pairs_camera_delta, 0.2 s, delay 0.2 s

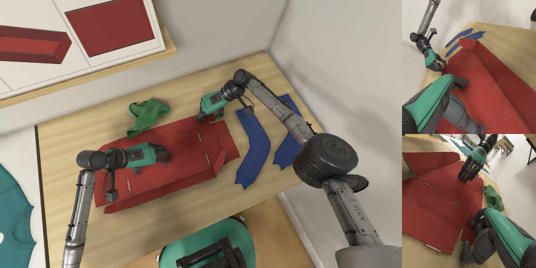R 33 -61 758, -7 40 91, -96 23 -18, 23, tips 16 20 107, 17 73 108, 6 44 75, -10 40 66, -21 39 60. L -173 111 668, 2 36 93, -93 35 -11, 96, tips 16 11 122, 21 -106 124, 4 -106 125, -13 -107 122, -28 -104 102. Base. Camera 676, 0 -38 -93

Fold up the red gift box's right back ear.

R: position x=-5 y=-1 z=-2 rotation rx=-0.3 ry=-0.2 rz=-0.1 grip=-14 thumb thumb_x=+1 thumb_y=+7 thumb_z=-1 index index_x=+0 index_y=+0 index_z=+0 middle middle_x=+0 middle_y=+0 middle_z=+0 ring ring_x=+0 ring_y=+0 ring_z=+0 little little_x=-1 little_y=+0 little_z=+0 | L: position x=-1 y=+9 z=+15 rotation rx=-1.8 ry=-1.2 rz=+0.5 grip=-9 thumb thumb_x=+1 thumb_y=-3 thumb_z=+1 middle middle_x=+0 middle_y=+5 middle_z=+2 | base forward=+0 left=+0 turn_left=+0.0
